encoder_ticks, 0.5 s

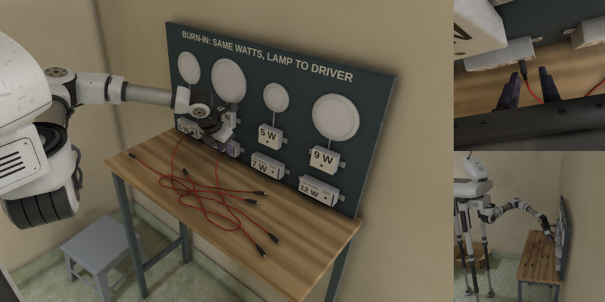R joints -64 99 99 110 105 61 -52, 802 74 80, 45 -1 -89, -2 -100 0, 30. Torso joints 635. Base. Camera 117 -538 680, 63 55 -55, 66 -75 0
1324,3176,3172,3303,3245,2737,1461,30,635,0,0,2048

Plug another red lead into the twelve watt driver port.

1324,3175,3144,3393,3177,2704,1663,30,635,0,0,2048
